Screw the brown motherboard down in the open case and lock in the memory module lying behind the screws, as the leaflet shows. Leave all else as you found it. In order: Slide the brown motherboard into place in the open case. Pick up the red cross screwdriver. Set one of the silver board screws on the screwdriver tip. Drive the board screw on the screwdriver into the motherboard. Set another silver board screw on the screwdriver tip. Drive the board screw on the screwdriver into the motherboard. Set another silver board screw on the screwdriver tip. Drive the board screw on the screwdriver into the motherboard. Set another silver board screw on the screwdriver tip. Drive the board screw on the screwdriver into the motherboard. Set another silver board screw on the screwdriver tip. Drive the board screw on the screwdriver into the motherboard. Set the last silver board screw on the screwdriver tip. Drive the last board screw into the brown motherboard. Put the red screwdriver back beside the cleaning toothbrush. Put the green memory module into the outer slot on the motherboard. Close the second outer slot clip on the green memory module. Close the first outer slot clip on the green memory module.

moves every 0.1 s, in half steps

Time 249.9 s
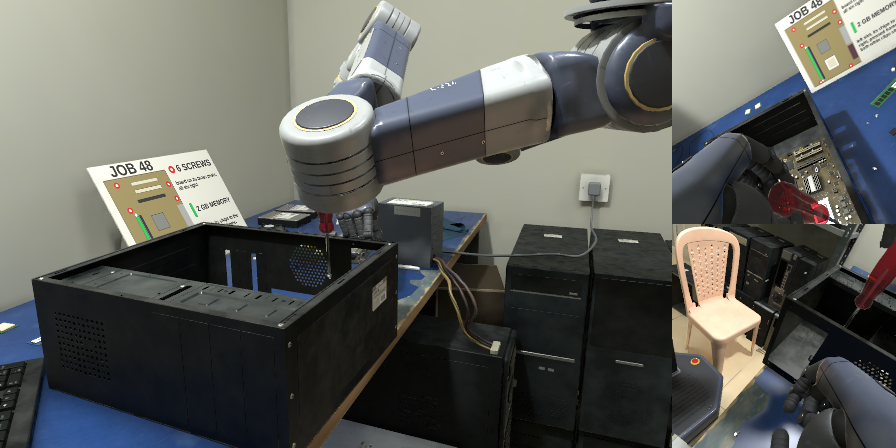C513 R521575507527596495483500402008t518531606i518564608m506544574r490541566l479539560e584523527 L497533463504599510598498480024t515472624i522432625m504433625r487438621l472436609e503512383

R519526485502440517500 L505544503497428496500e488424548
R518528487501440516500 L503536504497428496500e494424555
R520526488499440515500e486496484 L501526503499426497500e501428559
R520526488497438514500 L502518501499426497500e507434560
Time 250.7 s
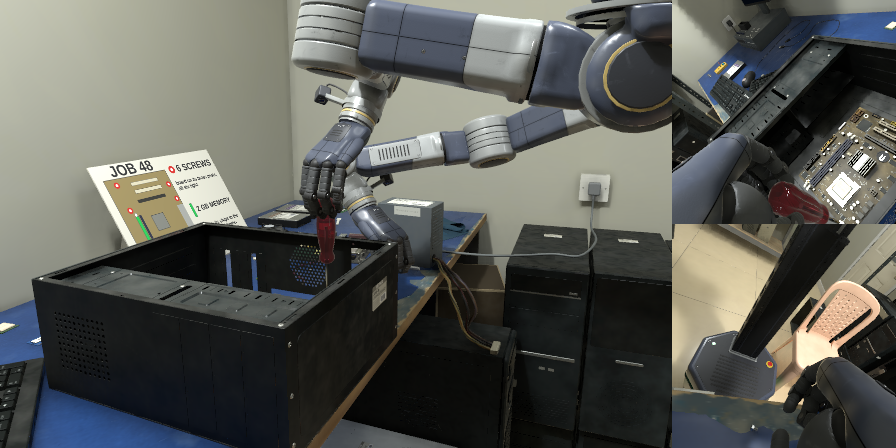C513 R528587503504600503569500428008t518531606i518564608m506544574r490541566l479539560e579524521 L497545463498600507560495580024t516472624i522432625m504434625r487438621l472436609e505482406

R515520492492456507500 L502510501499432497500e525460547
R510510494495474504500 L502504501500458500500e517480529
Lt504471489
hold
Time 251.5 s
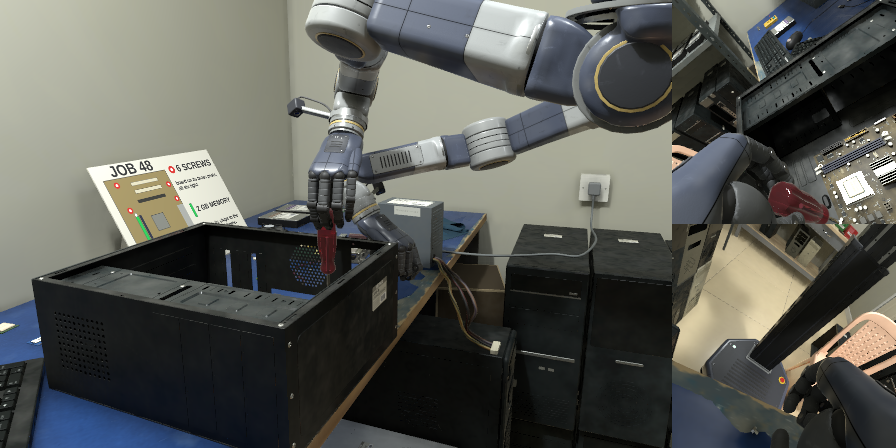C513 R529590501500600500583500444008t518531606i518564608m506544574r490541566l479539560e579525520 L498550464499600506531494595024t516472624i522433625m504434625r487438621l472436609e509476414

L504526505501500498500e501514512
L504514502
hold
hold
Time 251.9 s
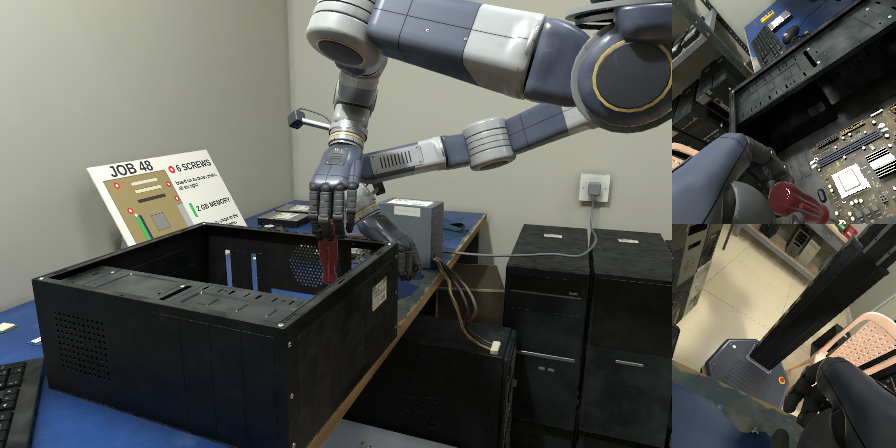C513 R530590501500600500583500444008t518531606i518564608m506544574r490541566l479539560e579525520 L498554465499600507531494595024t516472624i522433625m504434625r487438621l472436609e509478415

hold
L501498498
L500500500
L500502500
L503504499
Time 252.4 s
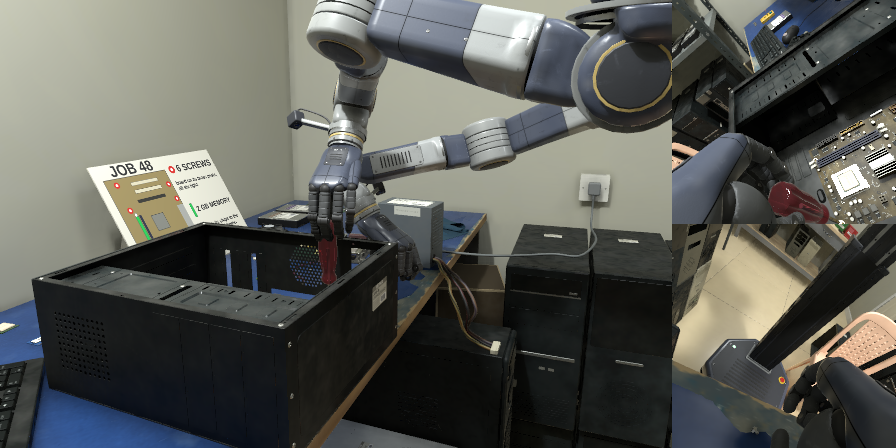C513 R530590501500600500583500444008t518531606i518564608m506544574r490541566l479539560e579525520 L498555465499600507531494595024t516472624i522433625m504434625r487438621l472436609e509478416

L503504499
L503504499
hold
L500500500
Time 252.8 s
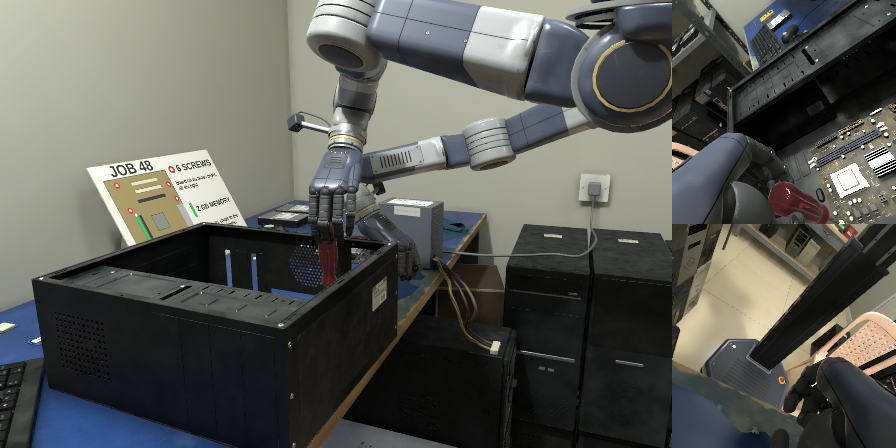C513 R530590501500600500583500444008t518531606i518564608m506544574r490541566l479539560e579525520 L498556466499600507531494595024t516472624i522433625m504434625r487438621l472436609e509479416

L501498498
L502498496
hold
L504498497
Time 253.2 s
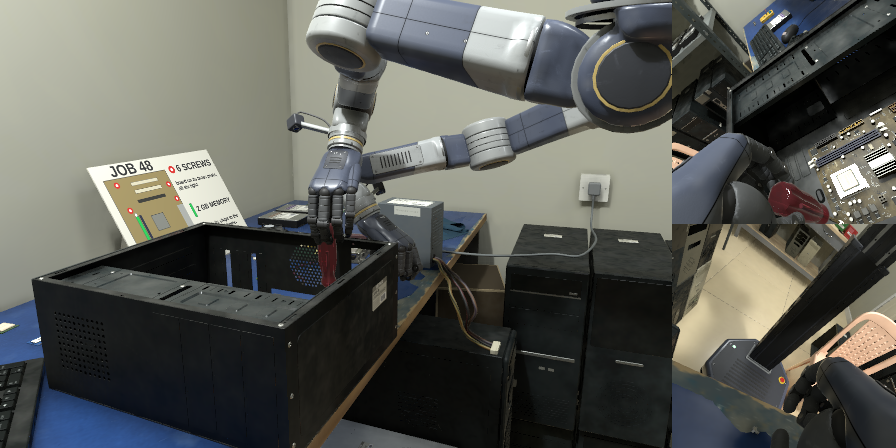C513 R530590501500600500583500444008t518531606i518564608m506544574r490541566l479539560e579525520 L497556465499600507531494595024t516472624i522433625m504434625r487438621l472436609e509479416

hold
L504498500
hold
hold
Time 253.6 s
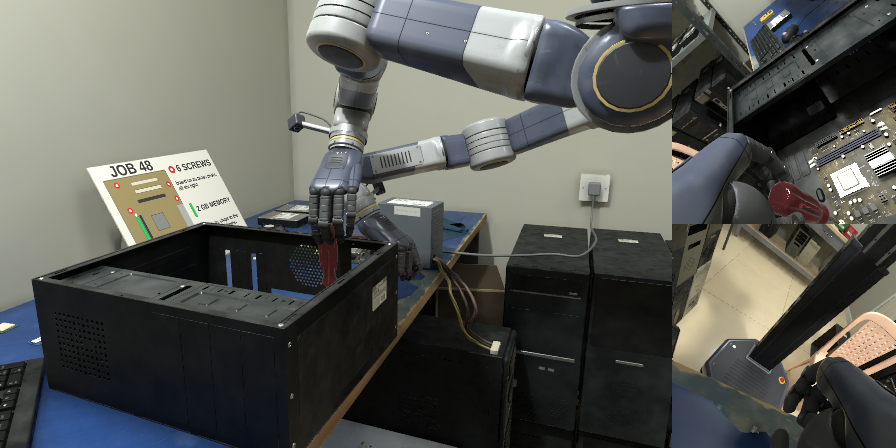C513 R530590501500600500583500444008t518531606i518564608m506544574r490541566l479539560e579525520 L498556465499600507531494595024t516472624i522433625m504434625r487438621l472436609e509479416

L502498501
L500498500
hold
L502500496
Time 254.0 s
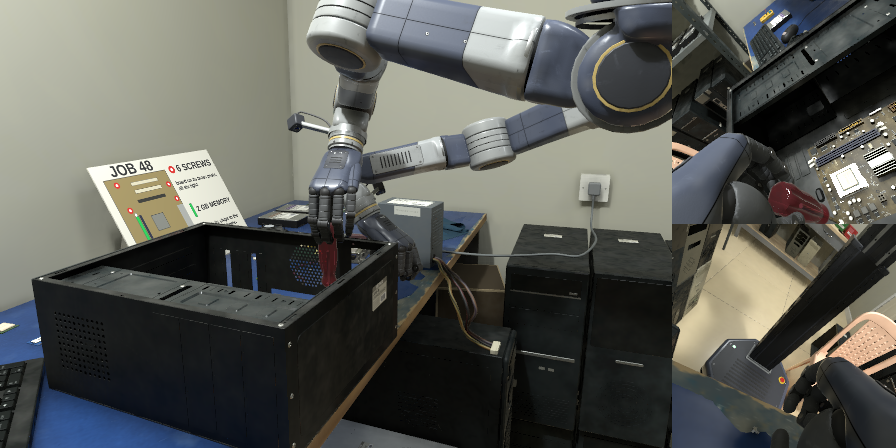C513 R530590501500600500583500444008t518531606i518564608m506544574r490541566l479539560e579525520 L498556466499600507531494595024t516472624i522433625m504434625r487438621l472436609e509479416

hold
hold
hold
L503500499501536503500
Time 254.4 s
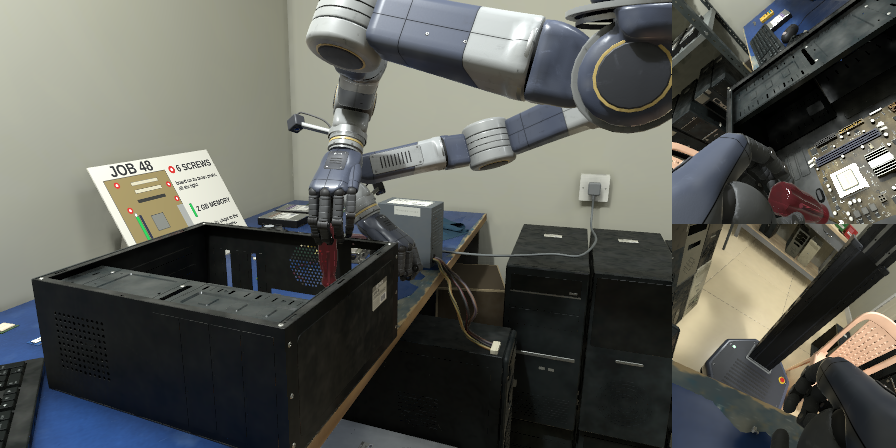C513 R530590501500600500583500444008t518531606i518564608m506544574r490541566l479539560e579525520 L498556465499600507531494595024t516472624i522433625m504434625r487438621l472436609e509479416

L503500499501574503500e498472474
L502500496503586504500
L503500495502584505500e494474456
L504500497502584505500e495474453
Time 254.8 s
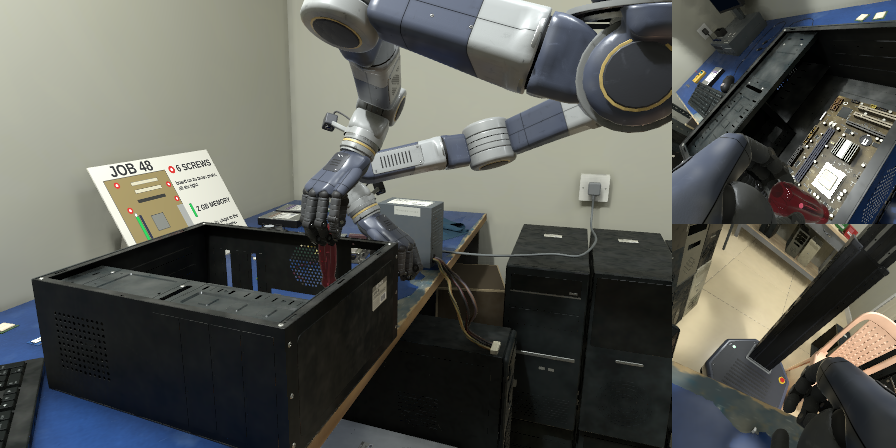C513 R530590501500600500583500444008t518531606i518564608m506544574r490541566l479539560e579525520 L498556465501600508580495560024t516472624i521433625m504434625r487438621l472436609e508473408

L501500498503584504500
L501500498503584504500e485504425
L501500498503584504500
L502502496503584504500e488520410
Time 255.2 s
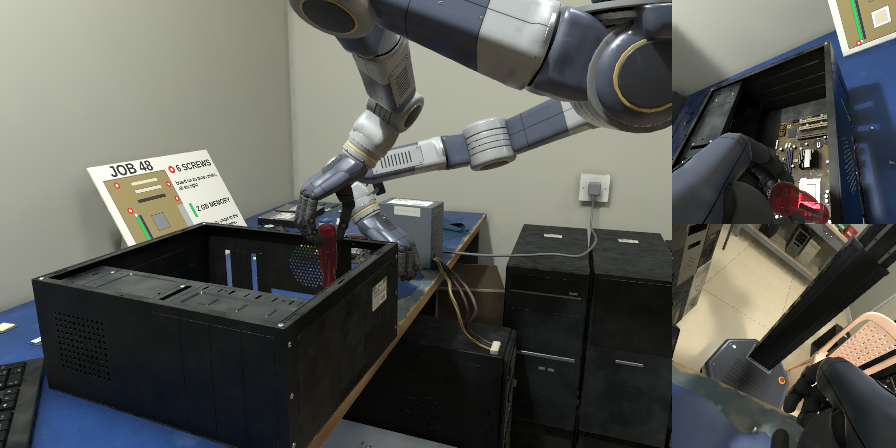C513 R530590501500600500583500444008t518531606i518564608m506544574r490541566l479539560e578525520 L498556465503600508600497499024t516472624i521433625m504434625r487438621l472436609e506471392

L502502496503586504500e489540400
L501500498503586504500e495546401
L498500499503582504500e502544413
L500502500503576504500e506538433
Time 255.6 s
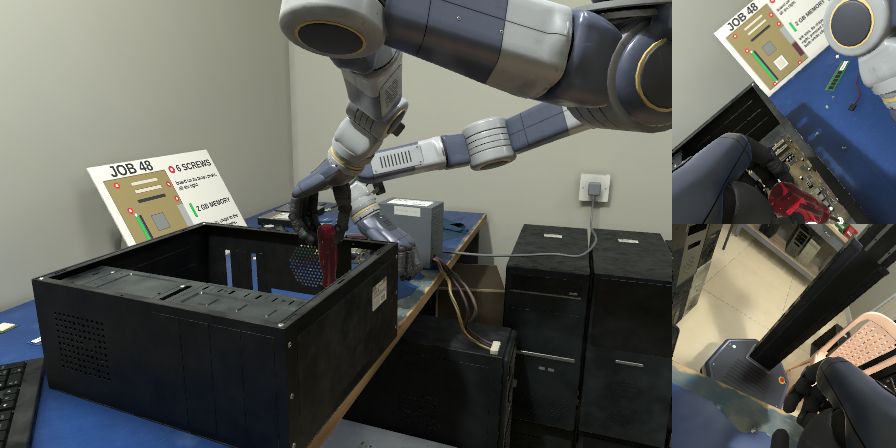C513 R529590501500600500583500444008t518531606i518564608m506544574r490541566l479539560e578525520 L498556465505600506579500438024t516472624i521433625m504434625r487438621l472436609e505479371

L500502500503570504500
L500500500501566503500
L500500500501560503500
L499500502503556504500
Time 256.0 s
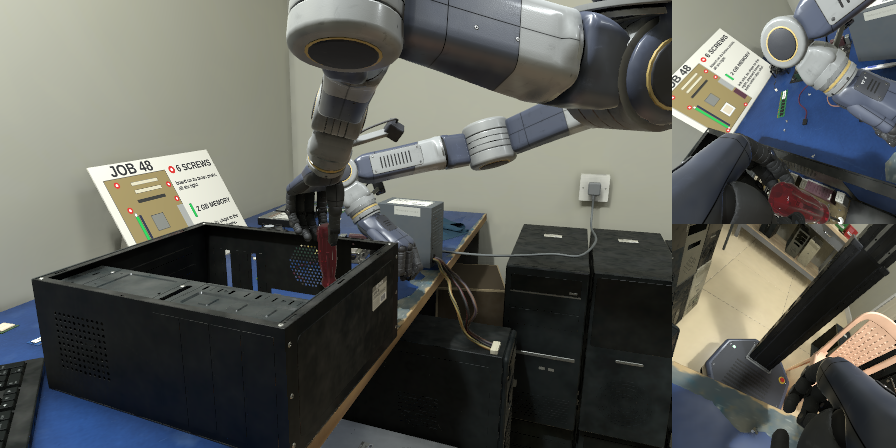C513 R530590501500600500583500444008t518531606i518564608m506544574r490541566l479539560e578525519 L498556465505600504538502408024t516472624i521433625m504434625r487438621l472436609e506483363

L500500500503560504500e496556491
L500500500501566503500
L502500501501570503500
L504500502503576504500e488562536
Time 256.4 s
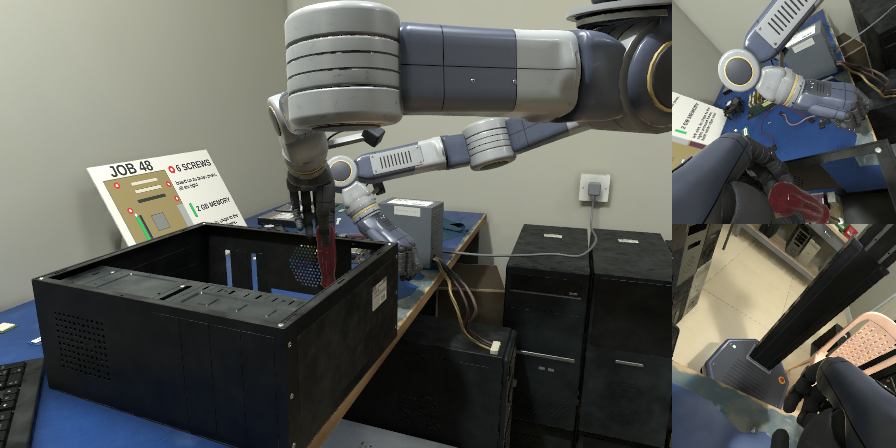C513 R529590501500600500583500444008t518531606i518564608m506544574r490541566l479539560e578525520 L497556465506600503491504401024t517472624i521433625m504434625r487438621l472436609e505497362

L504500502502582505500
L504500502502586505500
L504500502502586505500e485516580
L504500502502586505500
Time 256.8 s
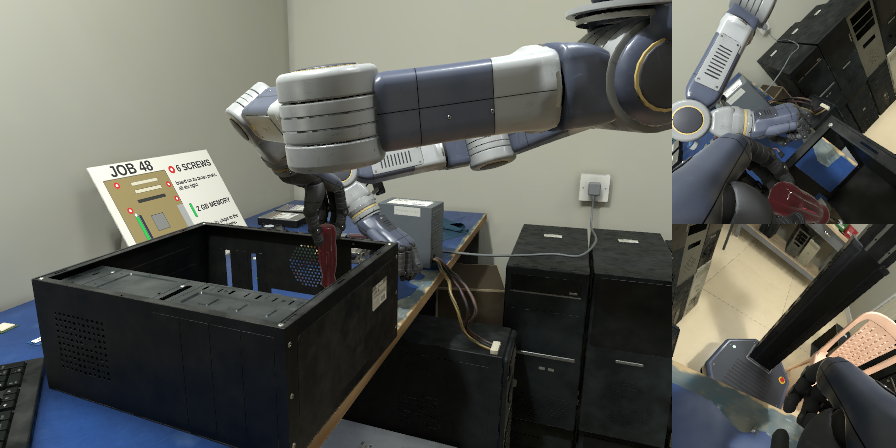C513 R529590501500600500583500444008t518531606i518564608m506544574r490541566l479539560e579525520 L497556465504600502433505426024t517472624i521433625m504434625r487438621l472436609e502505376

L504500502502586505500e492494597
L504500502502586505500
L504500502501586507500
L504500502501586507500e511480596
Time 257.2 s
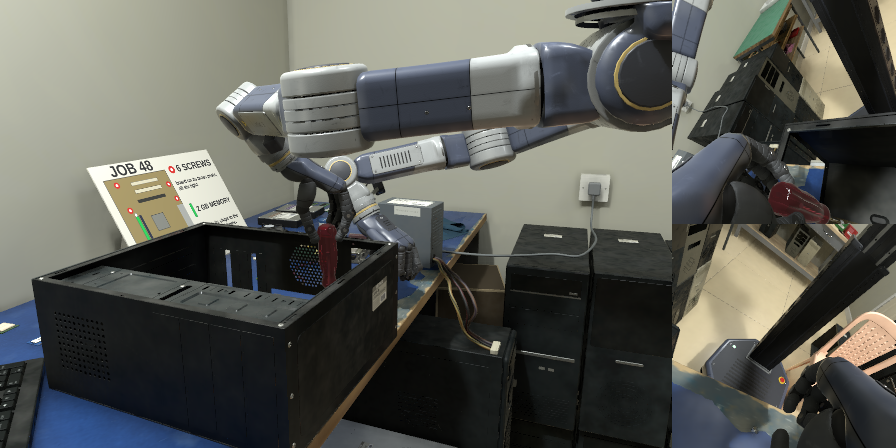C513 R529590501500600500583500444008t518531606i518564608m506544574r490541566l479539560e579525520 L497556466503600502402503483024t517472624i521433625m504434625r487438621l472436609e502503396

L504500500501580507500
L503498499500548504500
L501498498498516504500
hold
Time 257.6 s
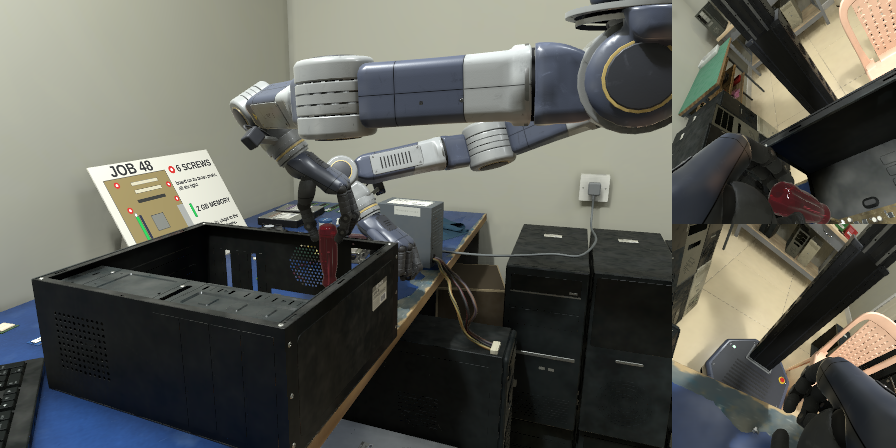C513 R530590502500600500583500444008t518531606i518564608m506544574r490541566l479539560e579525520 L497556466501600502402501521024t517472624i521433625m504434625r487438621l472436609e504501406

hold
L503500499500500500500
hold
Le503516508
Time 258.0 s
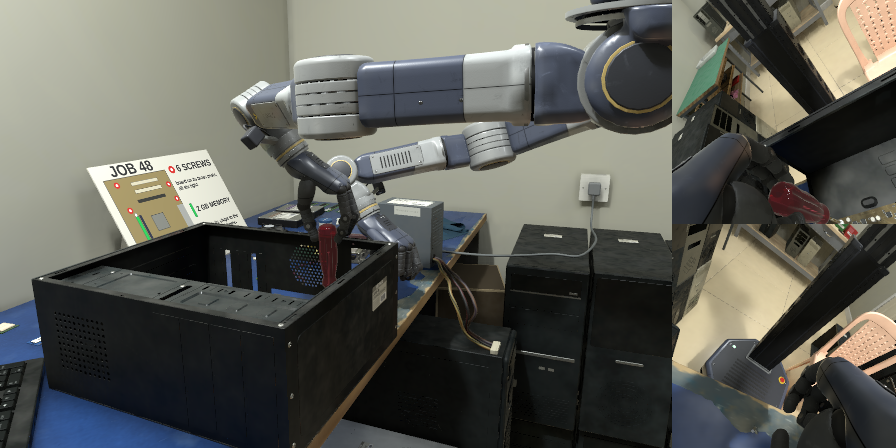C513 R530590501500600500583500444008t518531606i518564608m506544574r490541566l479539560e579525520 L497556466501600502402501521024t517472624i521433625m504434625r487438621l472436609e504501406

Lt502471489m501507497e504528505
L505498498
L509496496
L509494496
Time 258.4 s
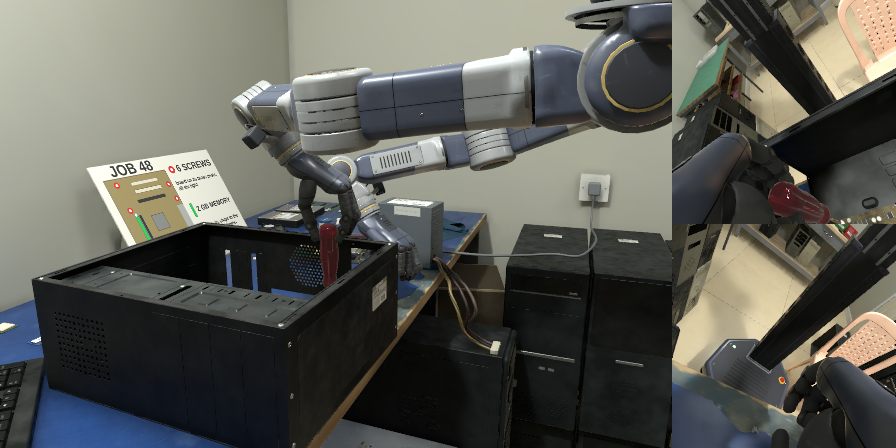C513 R529590501500600500583500444008t518531606i518564608m506544574r490541566l479539560e579525520 L498556466501600502402501521024t516472624i522433625m505434625r487438621l472436609e504504406

L506492497
L505490498
L503488499
L498484499498470499500t503470488m500508497e496490482
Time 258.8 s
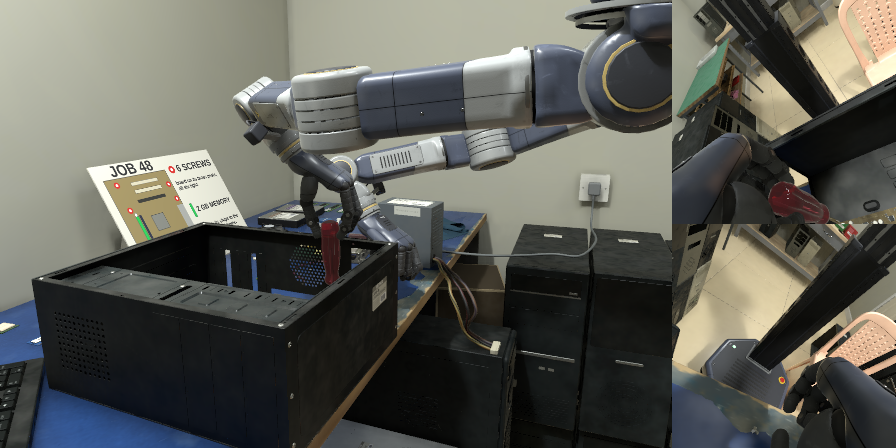C513 R530590501500600500583500444008t518531606i518564608m506544574r490541566l479539560e579525520 L498554465501600502402501521024t516472624i522433625m505434625r487438621l472436609e504504405

L494480499497426496500e489500443
L493478496498400495500e488512410
L497476494498392495500e496522392
L500480496498390495500
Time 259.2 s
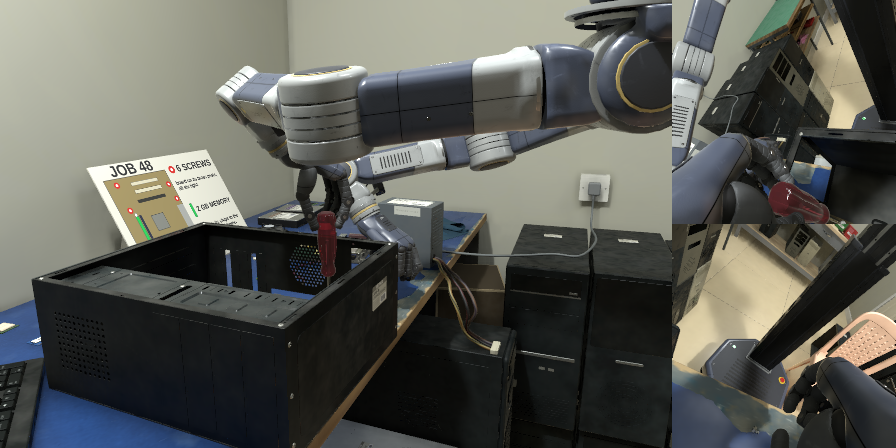C513 R529590501500600500583500444008t518531606i518564608m506544574r490541566l479539560e579525520 L497550465503600501411503455024t516472624i522432625m505434625r487438621l472436609e501505387

L501488498498388495500
L503496499500392496500e518508401
L503498499500396496500
L503498499500404496500e516470434
